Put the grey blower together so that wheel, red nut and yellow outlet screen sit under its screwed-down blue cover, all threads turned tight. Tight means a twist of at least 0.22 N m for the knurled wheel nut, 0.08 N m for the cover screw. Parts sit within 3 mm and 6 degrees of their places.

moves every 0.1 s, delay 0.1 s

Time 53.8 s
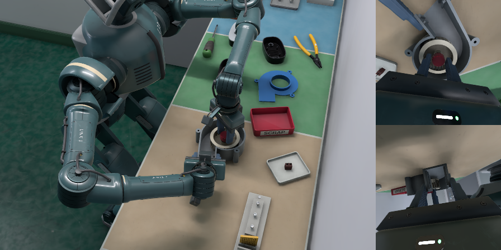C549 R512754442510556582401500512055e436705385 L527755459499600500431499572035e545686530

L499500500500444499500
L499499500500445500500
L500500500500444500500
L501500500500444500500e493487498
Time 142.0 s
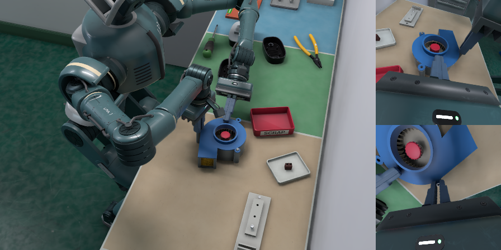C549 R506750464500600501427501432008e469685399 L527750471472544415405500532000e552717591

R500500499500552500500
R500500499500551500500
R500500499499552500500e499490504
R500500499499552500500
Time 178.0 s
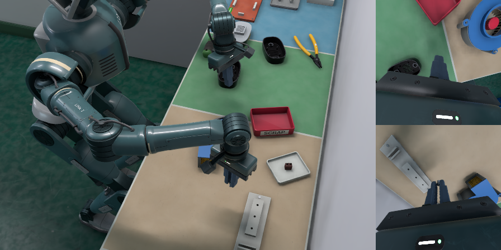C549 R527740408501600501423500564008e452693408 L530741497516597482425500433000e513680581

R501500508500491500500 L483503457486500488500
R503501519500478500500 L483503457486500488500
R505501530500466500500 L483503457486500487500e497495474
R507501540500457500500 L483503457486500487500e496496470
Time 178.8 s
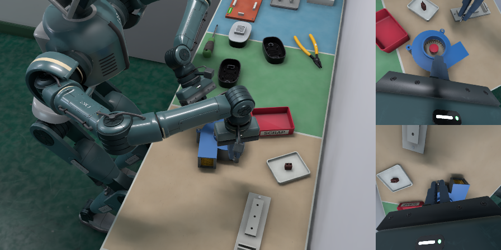C549 R531740433501600501404501473008e458693412 L516743461546572448425500433000e511679560

R507501545500449501500 L483496459486500488500
R507501546500449501500 L485499464487500489500e490513467
R508500546500449500500 L488503472490500491500
R508500545501449500500 L492504483494500495500
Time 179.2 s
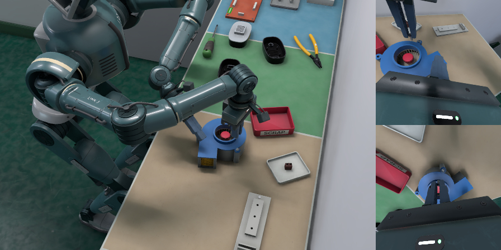C549 R535740455500600501458501409008e467694423 L508743443558550435426500433000e507686541

R507500544501451500500 L497504493497500498500
R506502538500458500500
R505504529500467500500
R503504517500480500500
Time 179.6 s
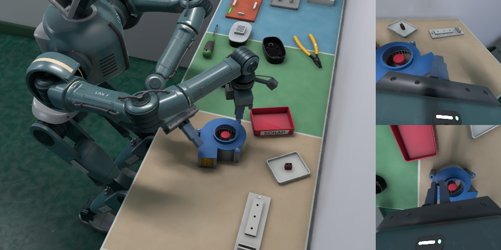C549 R537741472499600501520501402008e474695433 L507744442559547434426500433000e506688539

R502504507500492499500
R501503501501498499500
hold
R500500500500500500500
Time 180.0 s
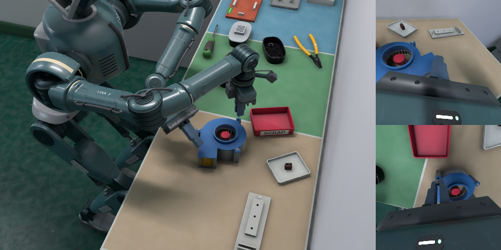C549 R538742473500600502527502404008e474696434 L507744442559547434426500433000e506688539

L500500500
hold
hold
R500500499 L500501499
hold
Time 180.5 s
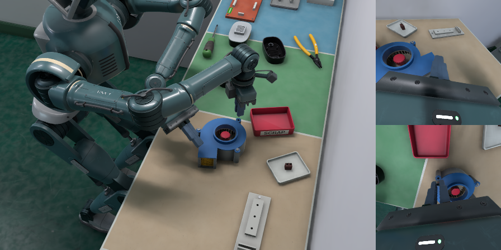C549 R538742473500600502528502404008e474696434 L507744442559547434426500433000e506688539

hold
L501500500
hold
hold
R500505500 L501503499
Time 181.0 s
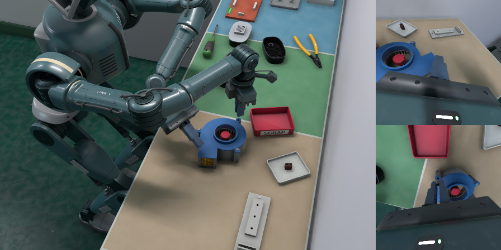C549 R538742473500600502527502404008e474696434 L507744441559547434426500433000e506688539

R500509501500500501500 L501507498
R500509501 L502512496500501501500
R500506501 L503513496
R500505500 L502511497
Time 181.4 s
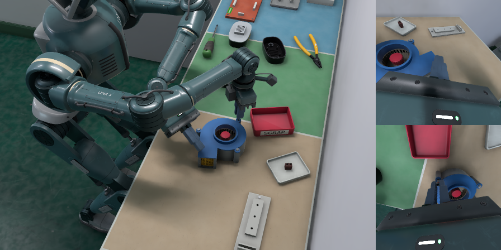C549 R538746473499600502527502404008e475697434 L508748440558548434425499434000e506690538

R500504499 L501508498
R500504500 L500506499
R500504500 L500504500
R500503500 L500504500
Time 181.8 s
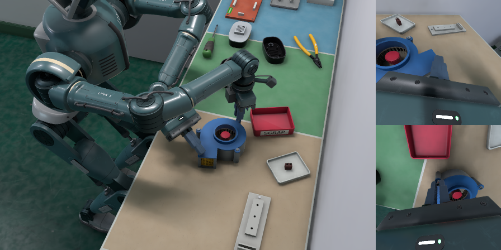C549 R538748473499600502527502404008e475698434 L509750439558547433425499434000e507693538

hold
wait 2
R500501500
R500504500
R500506500
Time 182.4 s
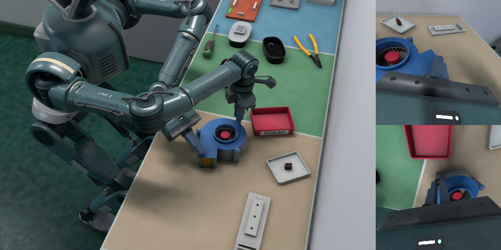C549 R538748474499600502527502404008e475699433 L509750439558547433425499434000e507693538

R501505499
R501503499500504500500e499496500
R501502499500523500500e499495500
R500501499499543500500
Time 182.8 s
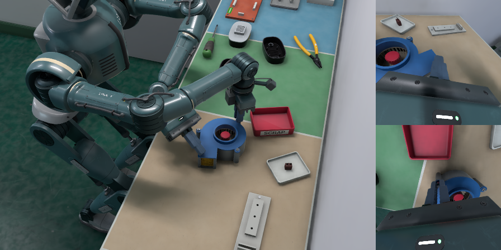C549 R538750474499600502525502403008e475698434 L509750439558547433425499434000e507693538

R500501499499552500500
R500501499500554500500
R500501499500554500500
R500501499500555500500
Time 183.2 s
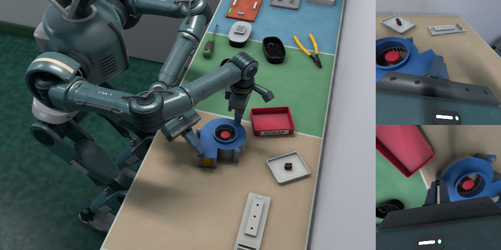C549 R538750474499600502456501410008e475697434 L509750439558547433425499434000e507693538

R501501499499555500500
R501501499499554500500
R501501499500554500500
R501501499500554500500
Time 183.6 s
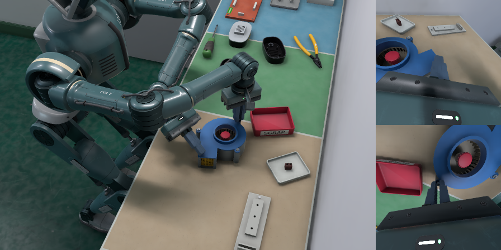C549 R538750474499600502402500481008e474696434 L509750439558547433425499434000e507693538

R501501499499554500500
R501501499499554500500e499494501
R501501499500554500500
R501501499500554500500
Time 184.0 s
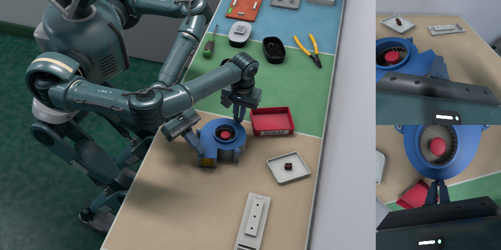C549 R538750474499600502419498559008e474694434 L509750439558547433425499434000e507693537

R501501499499554500500
R501501499499555500500
R501501499499555500500
R501501499500554500500
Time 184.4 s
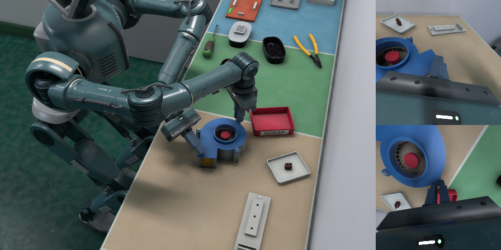C549 R538750474499600502487498599008e474693435 L509750439558547433425499434000e507693537

R501501499500553500500e498492501
R501501498499554500500
R500501498499554500500
R500501498499554500500
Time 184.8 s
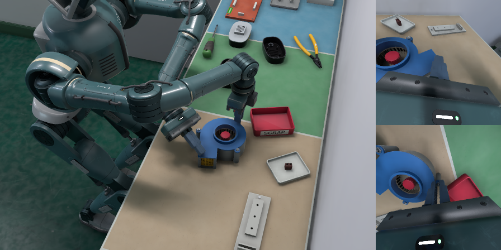C549 R538750474499600502555499584008e474691435 L509750439558547433425499434000e507693537

R500501499499555500500
R500501499499554500500
R500501499499554500500
R500501499499554500500
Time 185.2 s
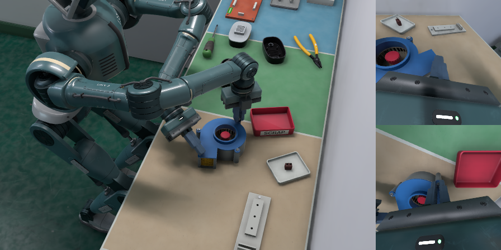C549 R538750474500600502600500508008e474688436 L509750439558547433425499434000e507693537

R500501499499555500500
R500501499500551500500
R500501499500532500500
hold
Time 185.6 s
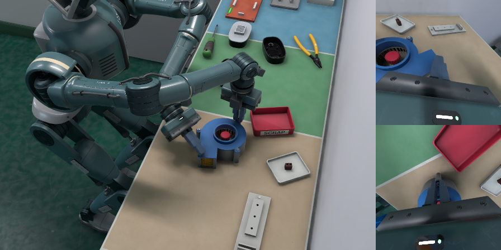C549 R538750474500600502581501442008e473686436 L509750439558547433425499434000e507693537

hold
hold
R500501499500499500506
R500501499500494500500
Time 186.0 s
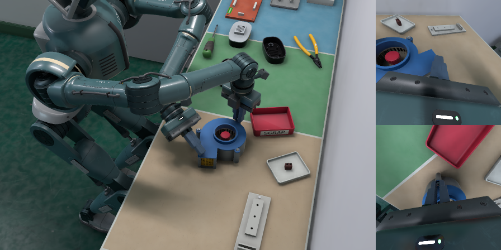C549 R538750474500600502575501434008e473686436 L509750439558547433425499434000e507693537

R500501500500475501500
R500500501500455501500
R501500501500446500500
R501500499500445500500
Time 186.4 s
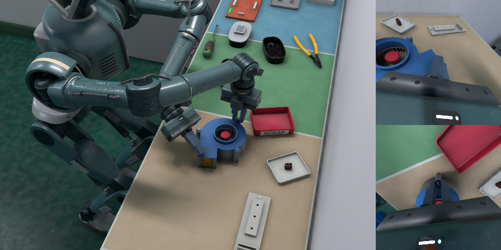C549 R538750474499600502594502465014e474688436 L509750439558547433425499434000e507693537

R500500499500445500500
R500500500500444500500e500502499
R500500500500445500500
R501500501501445500500
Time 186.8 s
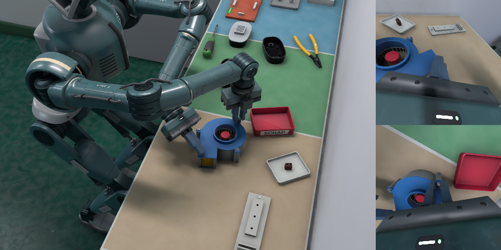C549 R538750474499600501584500554014e474690435 L509750439558547433425499434000e507693537

R500501500501445500500
R500501499500445500500
R500500500500445500500
R501500500500445500500
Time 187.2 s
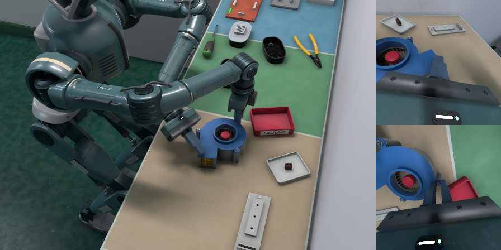C549 R538750474499600501517499599014e474693434 L509750439558547433425499434000e507693537

R501500500500445500500
R500501500500445500500
R500501500501445500500
R500501499501444500500
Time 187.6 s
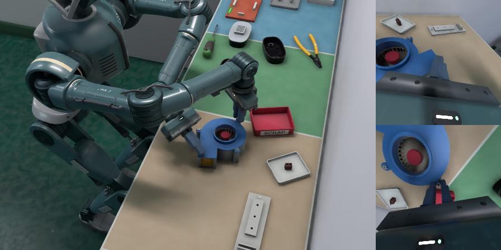C549 R538750474500600501447499585014e474694434 L509750439558547433425499434000e507693538

R501500499500444500500
R501500500500445500500
R500500501500445500500
R500501500500445500500
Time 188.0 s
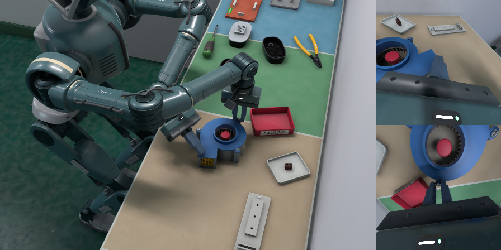C549 R538750474500600502400500507014e474697434 L509750439558547433425499434000e507693538

R500501499500445500500
R500500500500444501500
R500500500500445500500e501499501
R501501500500445500500
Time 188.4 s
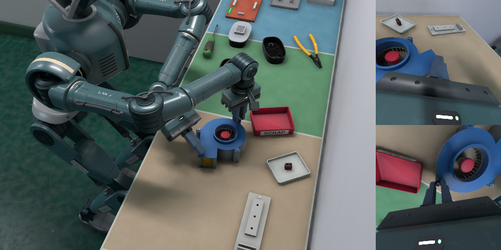C549 R538750473499600501420500439014e475698434 L509750439558547433425499434000e507693537

R501501499500445500500
R500501500500444500500
R500501500500445500500
R500500500500449501494
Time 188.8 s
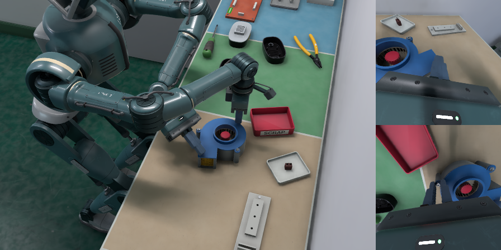C549 R538750474500600501491501400014e475698433 L509750439558547433425499434000e507693538

R500500500500469501500
R500501499500493500497
R500501499500521500500
R500501499500542500497
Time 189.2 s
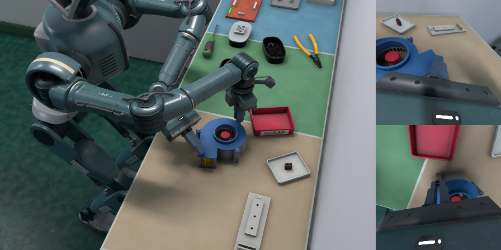C549 R538750474500600501533501406008e475699434 L509750439558547433425499434000e507693538

R500501500500551500500
R500501500500552500500
R500501499500551500500
R500501499500551500500e501496501
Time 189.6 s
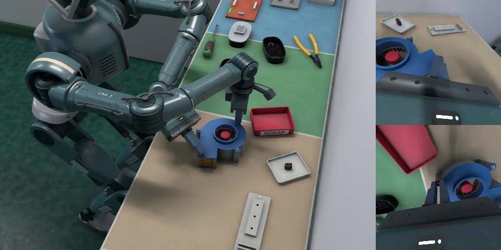C549 R538750474500600502459501409008e475698433 L509750439558547433425499434000e507693538

R500501499500552500500
R500501499500552500500
R500501499500552500500
R500501499500552500500
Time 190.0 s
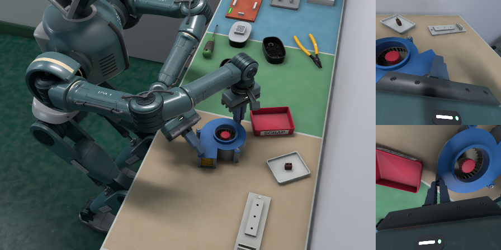C549 R538750474500600502407500463008e474697433 L509750439558547433425499434000e507693538

R500501499500552500500
R500501499499552501500e499493502
R500501499499552501500
R500501499500552500500
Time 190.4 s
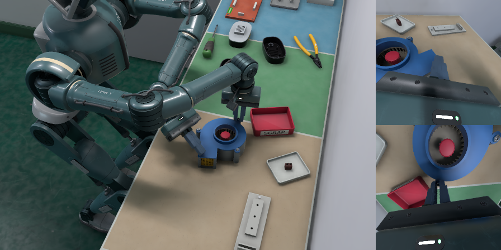C549 R538750474499600502404499530008e474696434 L509750439558547433425499434000e507693538

R500501499500552500500
R500501499500552500500
R500501499499552500500
R500501499499553500500
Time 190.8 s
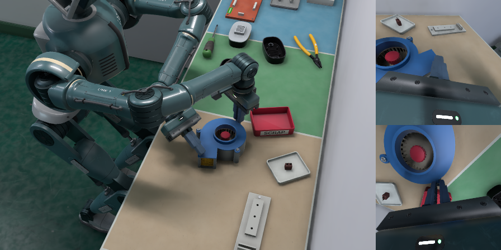C549 R538750474500600502462498592008e474694434 L509750439558547433425499434000e507693537

R500500499500552500500
R500500499500551500500
R500500499500551500500
R500500499500552501500e500493503
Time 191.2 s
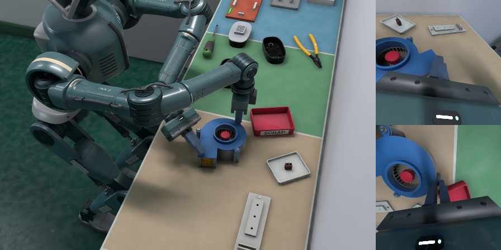C549 R538750474500600502528498596008e474693434 L509750439558547433425499434000e507693537

R500501499499552501500
R500501499499552500500
R500501499499552500500
R500501499500553500500
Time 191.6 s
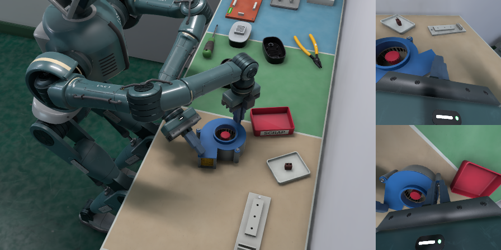C549 R538750474500600502587499549008e474690435 L509750439558547433425499434000e507693537

R500501500500552500500
R500501499500551500500
R500501499500552500500
R500501499499548501500
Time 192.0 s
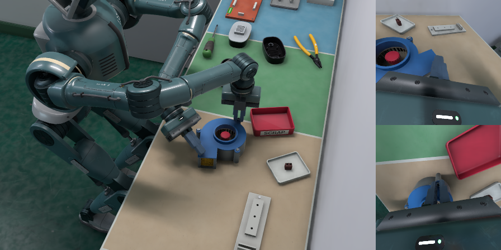C549 R538750474500600502596501473008e473688436 L509750439558547433425499434000e507693537

R500500499500530501500
R500500499500511500500
hold
hold
